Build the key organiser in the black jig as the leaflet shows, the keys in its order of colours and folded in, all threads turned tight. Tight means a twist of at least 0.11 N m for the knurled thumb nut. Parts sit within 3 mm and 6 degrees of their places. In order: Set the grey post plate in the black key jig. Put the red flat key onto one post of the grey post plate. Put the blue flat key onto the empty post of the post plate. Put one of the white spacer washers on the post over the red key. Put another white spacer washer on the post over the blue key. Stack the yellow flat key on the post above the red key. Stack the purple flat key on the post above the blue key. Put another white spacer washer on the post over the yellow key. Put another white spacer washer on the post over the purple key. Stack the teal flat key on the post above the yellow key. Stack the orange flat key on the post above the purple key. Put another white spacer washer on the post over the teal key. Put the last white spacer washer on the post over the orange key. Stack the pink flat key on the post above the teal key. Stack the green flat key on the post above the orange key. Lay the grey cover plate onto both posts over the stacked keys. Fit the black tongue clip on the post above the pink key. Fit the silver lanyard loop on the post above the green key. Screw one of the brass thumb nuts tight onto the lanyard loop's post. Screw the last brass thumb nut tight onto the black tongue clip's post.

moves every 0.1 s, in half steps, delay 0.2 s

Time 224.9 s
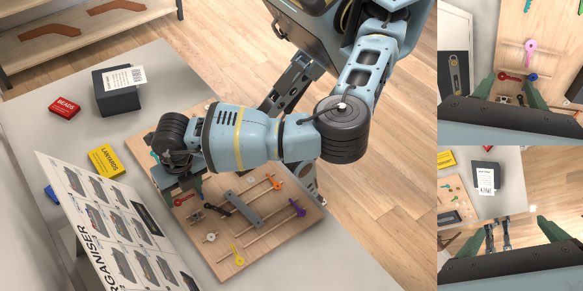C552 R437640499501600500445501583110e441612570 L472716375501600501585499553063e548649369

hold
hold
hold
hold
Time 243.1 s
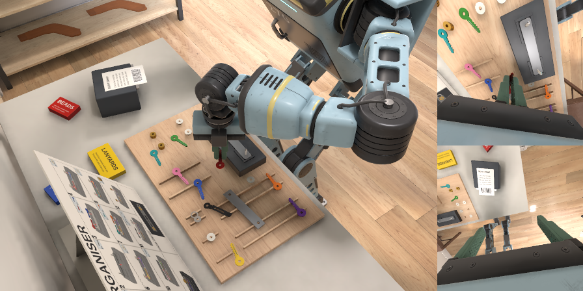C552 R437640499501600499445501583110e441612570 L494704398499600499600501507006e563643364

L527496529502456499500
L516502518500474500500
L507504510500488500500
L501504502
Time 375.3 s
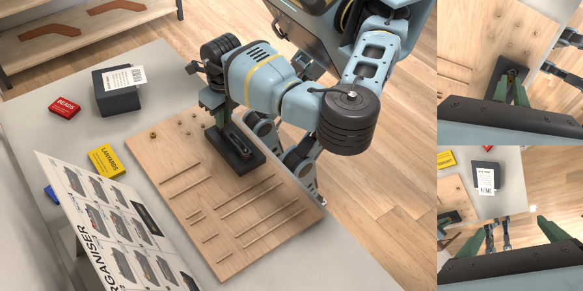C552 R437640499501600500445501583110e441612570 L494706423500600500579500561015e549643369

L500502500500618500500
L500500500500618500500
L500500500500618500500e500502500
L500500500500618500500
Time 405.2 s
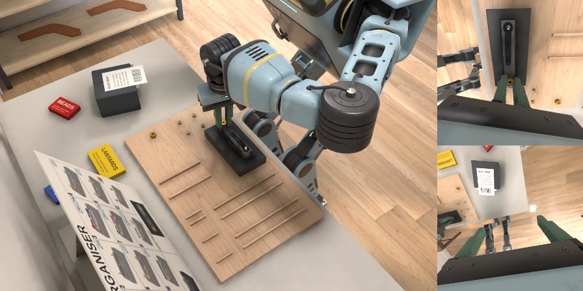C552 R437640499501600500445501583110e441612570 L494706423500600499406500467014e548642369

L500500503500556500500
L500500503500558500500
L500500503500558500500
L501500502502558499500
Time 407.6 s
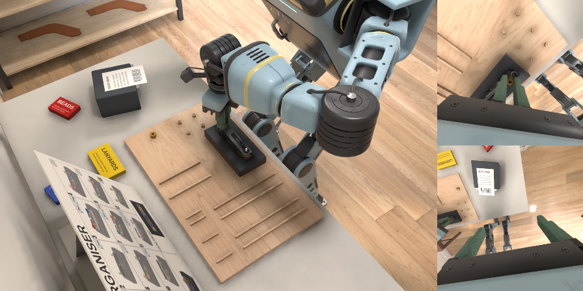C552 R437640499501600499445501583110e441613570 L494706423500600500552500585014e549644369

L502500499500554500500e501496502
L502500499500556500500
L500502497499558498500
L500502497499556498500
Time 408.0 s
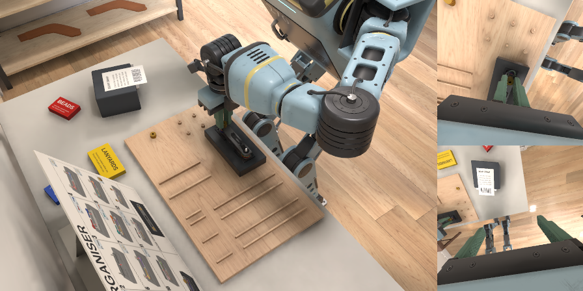C552 R437640499501600500445501583110e441612570 L494706423499600500582500558014e549644369

L500500497500556500500
L500500497500560500500e500496500
L500500497498568501500
L500500497498588501500
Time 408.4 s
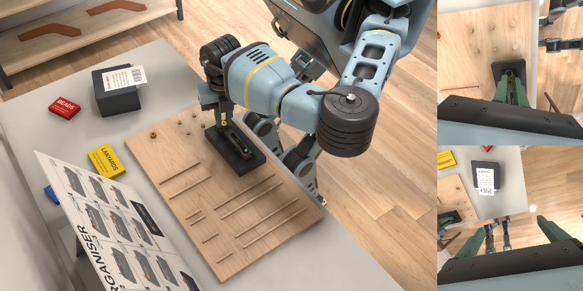C552 R436640499501600499445501583110e441612571 L494706423500600501598500519014e549645369

L499500498500606500500
L499500498500614500500e498496501
L499500498500616500500
L498500501500616500500
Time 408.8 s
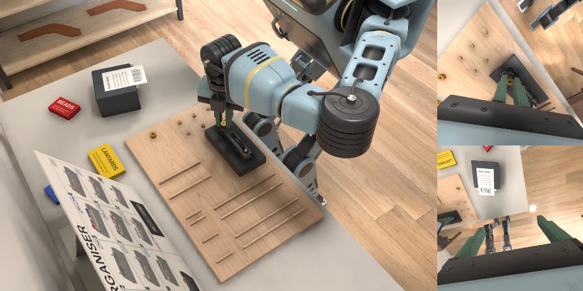C552 R437640499501600499445501583110e441612571 L495706423500600500591500458014e549645369

L498498501500608500500
L500498500501568502500
L500500500501526502500e501494502
hold
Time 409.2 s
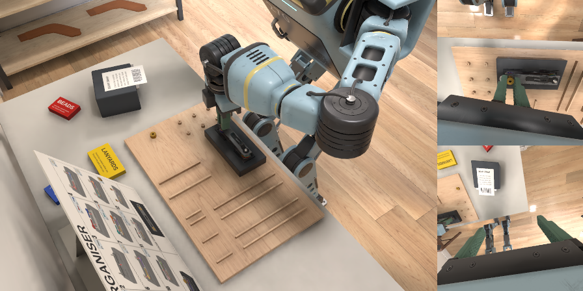C552 R437640499501600500445501583110e441612570 L494706423500600500530500405015e549645369

hold
L500500500500530500500
L500500500500554500500
L500500500500542500500
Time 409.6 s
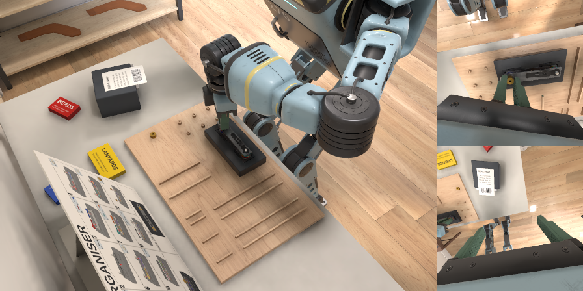C552 R437640499501600499445501583110e441611571 L494706423500600500519500402015e549645369

hold
hold
hold
L500498500500530500500
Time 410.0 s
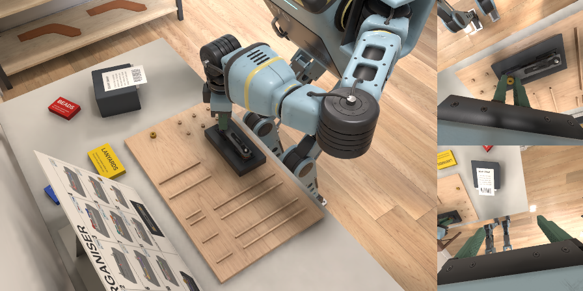C552 R437640499501600500445501583110e441611571 L494706423500600500493500400015e549645369

L500498500500554500500
L500500500500540500500e500496500
hold
hold
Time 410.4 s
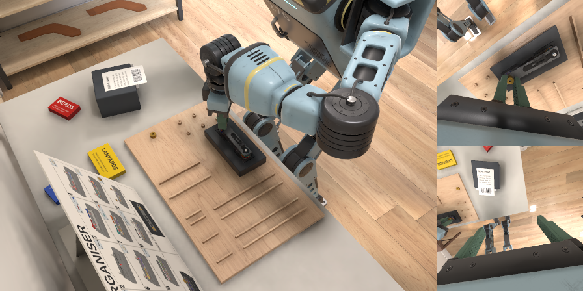C552 R437640499501600500445501583110e441611571 L494706423500600500478500402014e549645369

hold
L500500500500500500510
hold
hold
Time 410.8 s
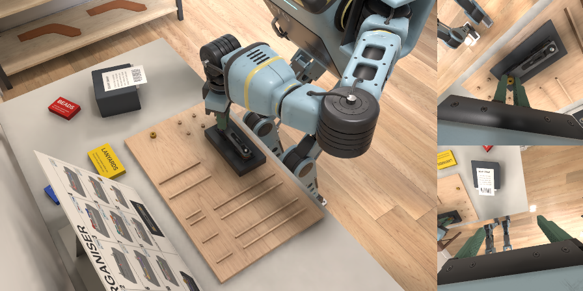C552 R437640499501600500445501583110e441612571 L494706423500600500468500405014e549645369

hold
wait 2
L498470501
L488446501500492500500
L453458501500458500500
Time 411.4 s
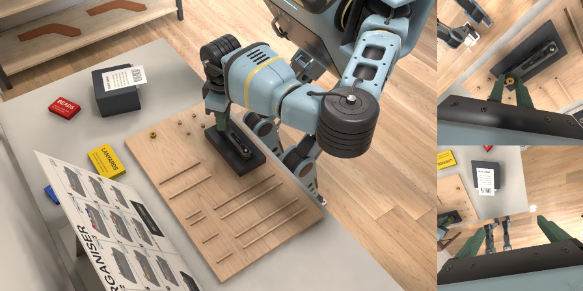C552 R437640499501600500445501583110e441612571 L494706423500600500468500405024e549645369

L414488502500422500500e440484533
L391516502500404500500
L384530503500396500500
L387538503500396500500
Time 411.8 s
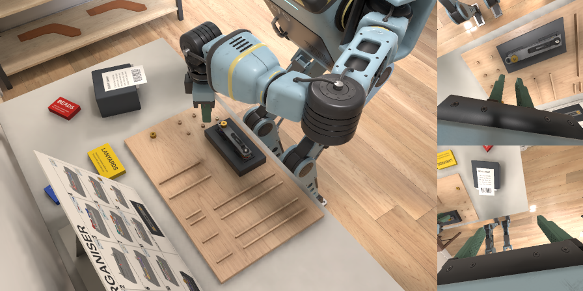C552 R437640499501600500445501583110e441611571 L481699423500600500507500400024e542641372

L391538502498400501500e429516559
L406532501498416501500
L424526502498432501500
L451524502500456503500
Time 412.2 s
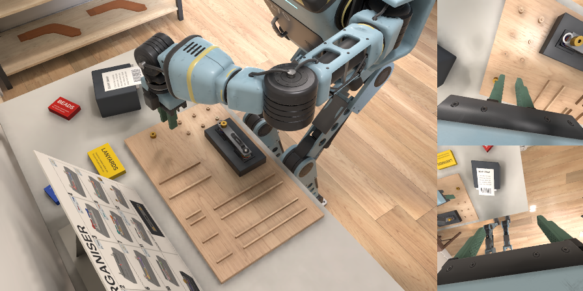C552 R437640499501600500445501583110e441611571 L458706423501600500573500432024e526644384

L474518499500476503500
L490510497
L497504500
L500500500500500500500
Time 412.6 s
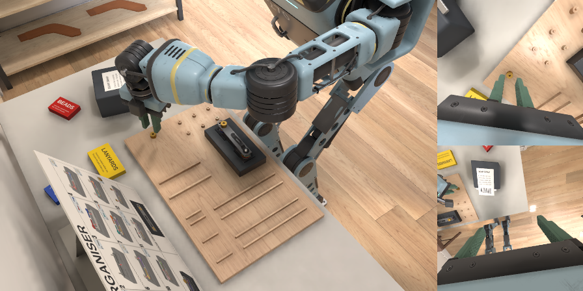C552 R437640499501600500445501583110e441611571 L448711423500600500590500456024e518647392

hold
L500500500
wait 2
L500506500500480500500
L500510500500462500500
L500518500500464500500
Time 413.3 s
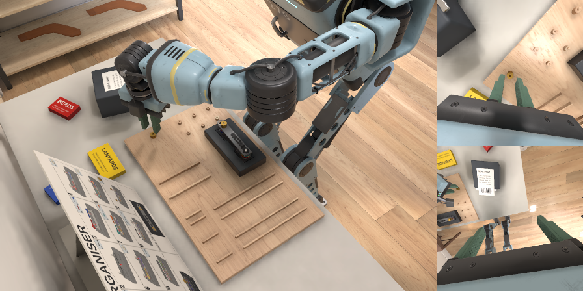C552 R437640499501600500445501583110e441611571 L448711423500600500590500457024e518648392

L500522500500474500500
L500526500500486500500e498506501
L500522500
L502512499
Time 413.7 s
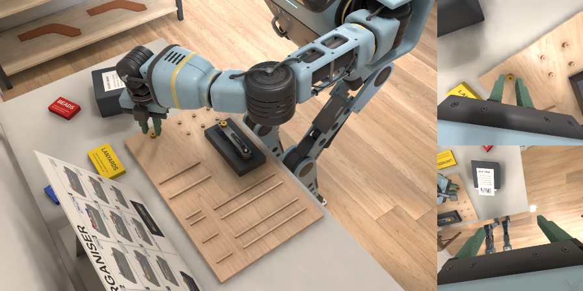C552 R437640499501600500445501583110e441611571 L448714423500600500598500479024e518650392

L500502500500500500476
hold
hold
hold
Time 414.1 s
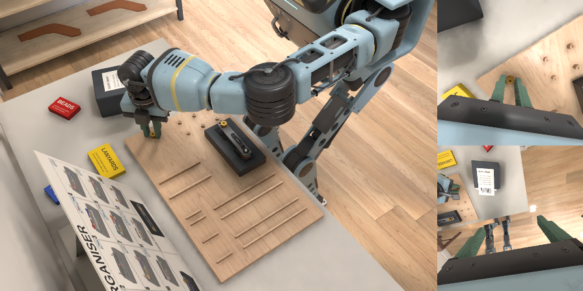C552 R437640499501600499445501583110e441611571 L448717423500600500598500481016e518651392

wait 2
L506478498500490500500
L515458494500472500500
L532462489498440501500
L546480485500412500500e537478462
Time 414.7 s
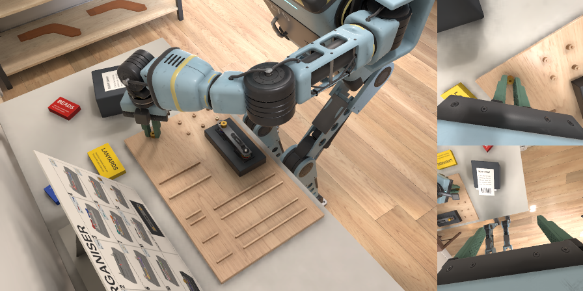C552 R437640499501600500445501583110e441611571 L449716423500600500599500484015e518650392

L554490482500400500500
L555490480500394500500
L555490480502392499500e542490463
L553488480502394499500e545482466
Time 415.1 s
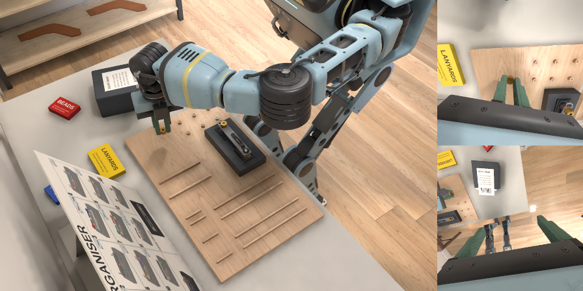C552 R437640499501600499445501583110e441611571 L458710420499600499591501540015e525645384

L555490480500394500500
L554490482500396500500
L555492480502394499500e544492472
L553488480502394499500e549484473
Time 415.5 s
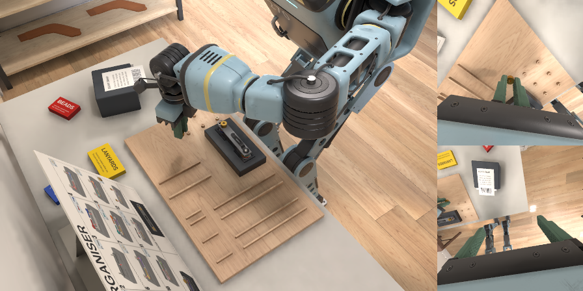C552 R437639499501600499445501583110e441611571 L468708416499600500543501590015e535642377

L555488480500394500500e551486474
L554486482500394500500e549484478
L557494482502392499500
L551486481500394500500
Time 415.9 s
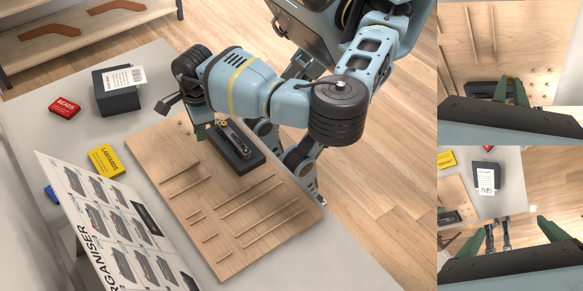C552 R437639499500600499445501583110e441611571 L481705412499600499457500590015e546639370

L555490480500394500500
L555490480500396500500e558490484
L554490482500396500500e553490487
L548488484500402500500e550494490
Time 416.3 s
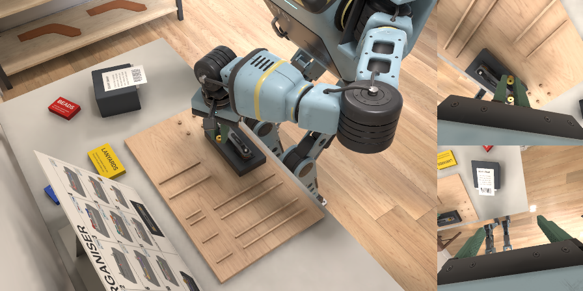C552 R437640499501600499445501583110e441611571 L492703408500600500409500541015e558639366

L542492486502416499500e548494491
L534496489502434499500
L522500493500456500500
L512504496500474500500
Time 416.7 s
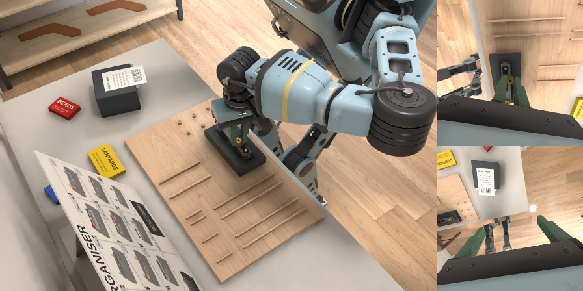C552 R437640499501600500445501583110e441612571 L504701404500600500408500462015e569637363

L506506498
L502502499
hold
hold
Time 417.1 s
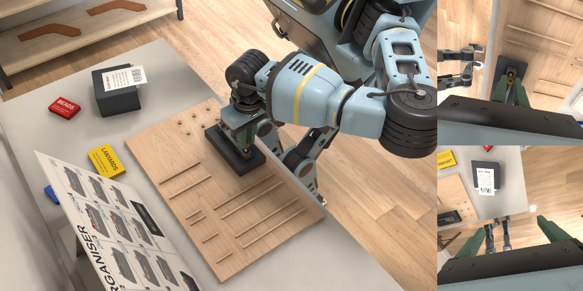C552 R437640499501600499445501583110e441612571 L508701403500600500419500442015e573637363

hold
L500512500
L500522500
L500520500
L500514500
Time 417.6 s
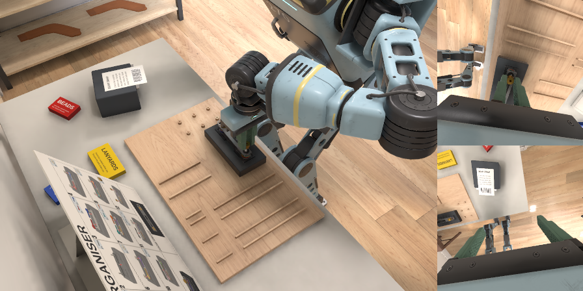C552 R437640499501600500445501583110e441612571 L508703403500600500419500442015e573638363

hold
hold
hold
L500500500500548500500
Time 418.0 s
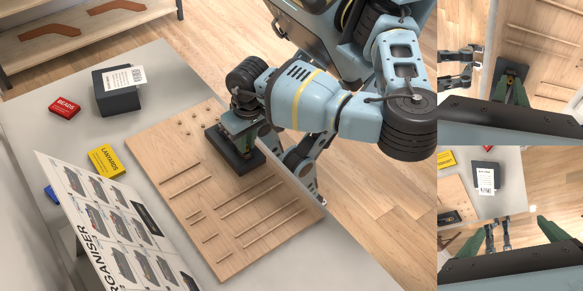C552 R437640499501600500445501583110e441612571 L508705403500600500419500442015e573639362

L500502500500598500500e500498500
L500502500500616500500
L500502500500616500500
L500502500500618500500e498504501
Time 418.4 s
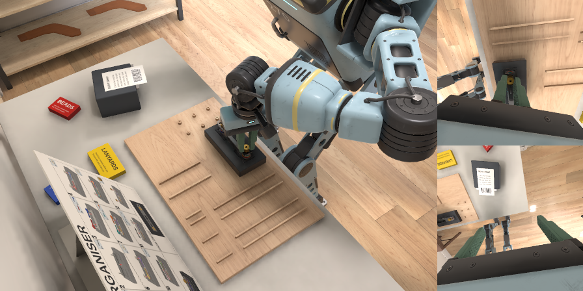C552 R437640499501600500445501583110e441612571 L508705403500600500403500474015e573639362

L500502500500618500500
L500502500500618500500e497502502
L500502500500618500500
L500502500500618500500e497500500
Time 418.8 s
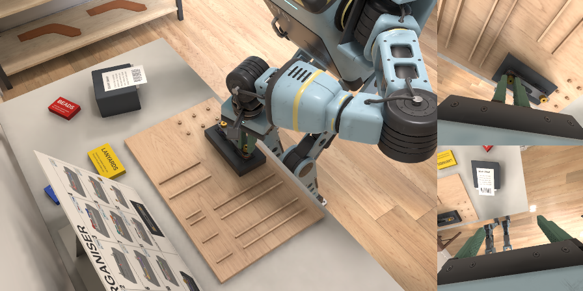C552 R437640499501600500445501583110e441611571 L508705403500600500425500566015e573640362

L500502500500620500500
L500502500500618500500
L500502500500618500500e499500498
L500502500500618500500
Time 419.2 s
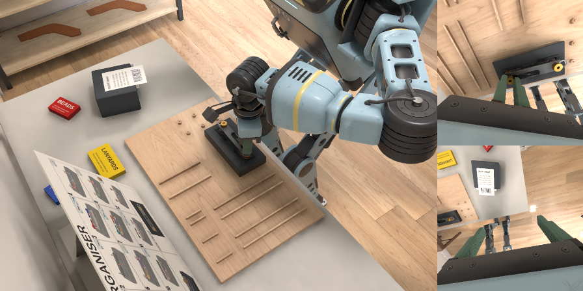C552 R437640499501600500445501583110e441611571 L508706403500600500504500600015e573640362

L500502500500618500500
L500502500500618500500e497498500
L498502501500618500500
L498502501500616500500
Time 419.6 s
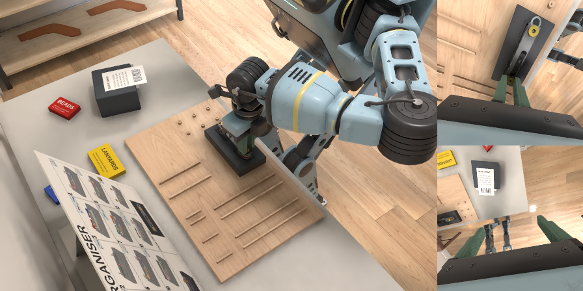C552 R437640499501600500445501583110e441611571 L508706403500600500580500560015e573641362

L500502500500618500500e497498500
L500502500500618500500
L500502500500618500500
L500500500500618500500e502502499
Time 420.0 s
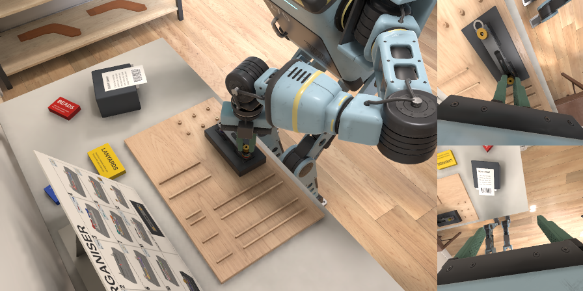C552 R437640499501600499445501583110e441611571 L508706403500600500597500477015e573641362

L498500501500618500500
L498500501500618500500
L500500503500618500500e499498498
L498500501500618500500
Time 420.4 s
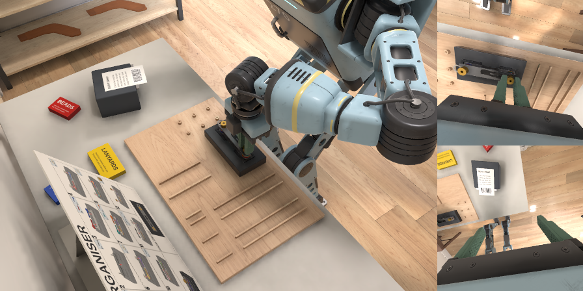C552 R437640499501600499445501583110e441611571 L508706403500600500553500415015e573641362

L498500501500610500500
L500500500500568500500
hold
L500500500500504500500
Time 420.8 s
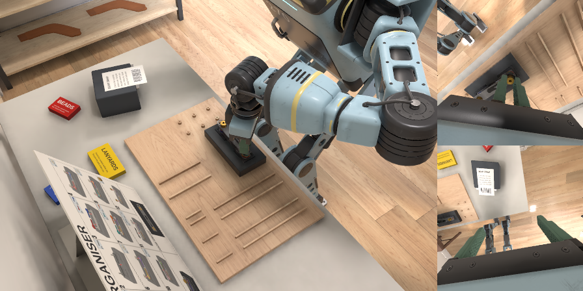C552 R437640499501600499445501583110e441612571 L508706403500600500464500407015e572642362

hold
L500500500
L500500500500492500510
L500500500500452500508e498492501
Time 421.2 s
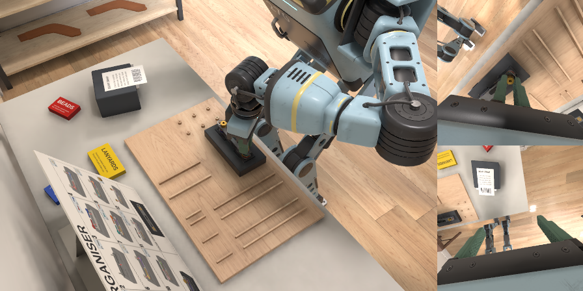C552 R437640499501600500445501583110e441612571 L508706403500600500460500408015e572642362

L502500499500410500500
L502500499500390500500
L503502500500388500500e500498500
L500500500500386500500
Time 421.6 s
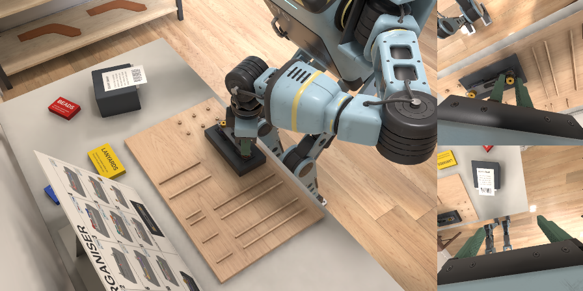C552 R437640499501600499445501583110e441611571 L508706403500600500504500400023e572641362

L500500500500386500500
L500500500500386500500e502498499
L500500500500386500500
L500500500500386500500e500496500
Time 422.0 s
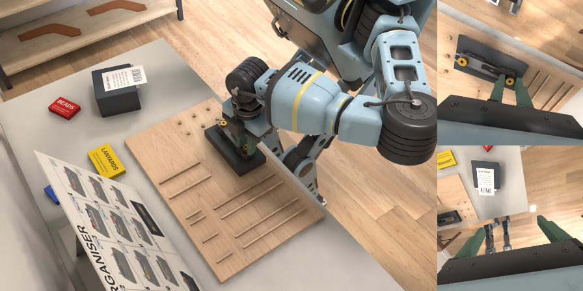C552 R437640499501600500445501583110e441612571 L508706403500600500578500437023e573642362

L500502500500386500500
L500500500500386500500
L500500500500386500500e496496501
L500500500500386500500
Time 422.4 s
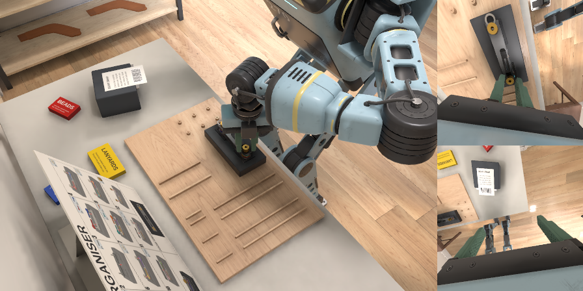C552 R437640499501600499445501583110e441611571 L508706403500600500599500517023e573641362

L500500500500386500500
L500500500500386500500e497498500
L500500500500384500500
L501500502500386500500e497496500
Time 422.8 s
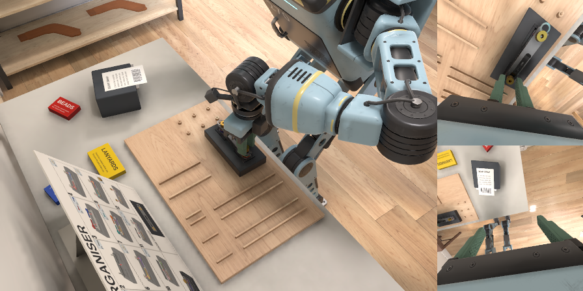C552 R437640499501600500445501583110e441612571 L508706403500600500561500579023e573641362

L501500502500386500500
L500498500500386500500e497498500
L500500500500386500500
L500500500500388500500e499496498
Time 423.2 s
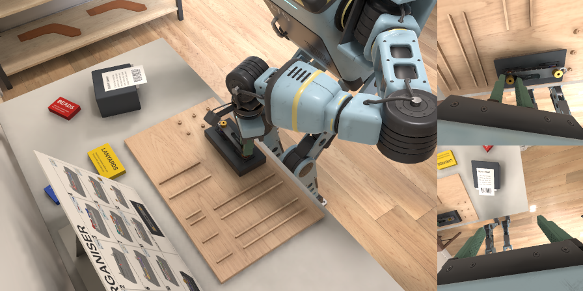C552 R437640499501600500445501583110e441611571 L508706403500600500469500595023e573640362

L500500500500386500500
L497500500500386500500e499496498
L500500500500386500500
Re502500499 L500500500498392501477e503496500
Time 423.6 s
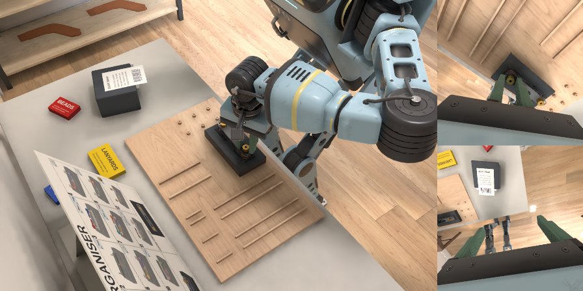C552 R437640499501600499445501583110e441611571 L508706403500600500413500549023e572640362

L500500500498462501500
L500500500500552500500
L500500500502602499500e502502499
L502500499500612500500
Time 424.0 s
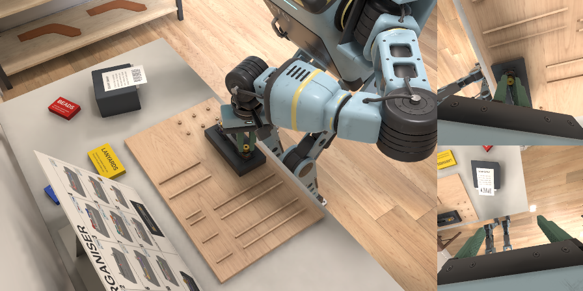C552 R437640499501600500445501583110e441611571 L508706403500600499400500495014e572640363

L500500500500614500500e500500497
L501500502500614500500
L500500500500616500500e499500498
L500500500500614500500
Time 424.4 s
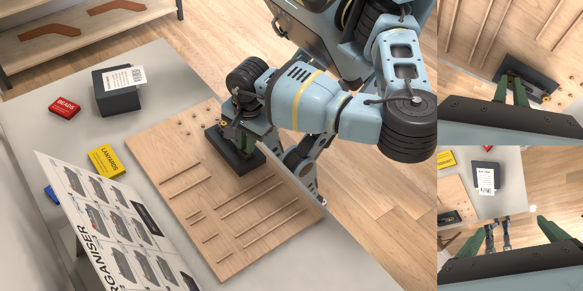C552 R437640499501600500445501583110e441611571 L508706403500600500429500571014e573640362

L500500500500614500500e497500500
L500500500500614500500
L500500500499614498500e497500500
L500500500499614498500
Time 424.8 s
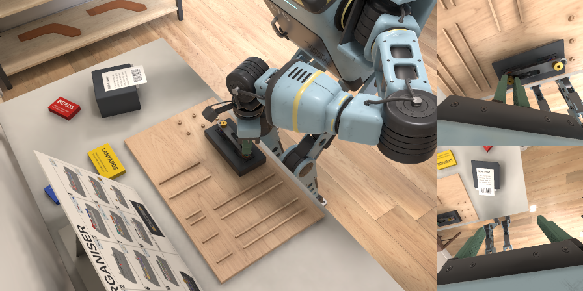C552 R437640499501600500445501583110e441611571 L508706403499600500507500600014e573641362

L500500500500614500500e500498500
L500500500500616500500
L500500500500616500500
L500500500500614500500e502500499
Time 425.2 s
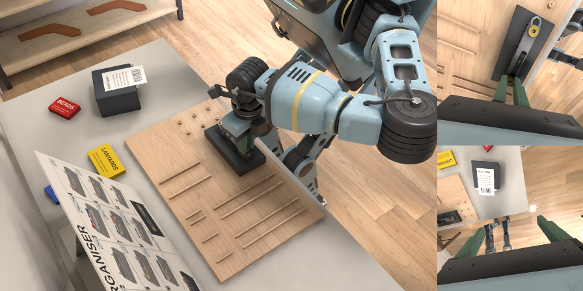C552 R437640499501600499445501583110e441611571 L508706403500600500580500560014e573641362

L500500500500614500500
L500500500500614500500
L500500500500612500500e502498499
L500500500500614500500
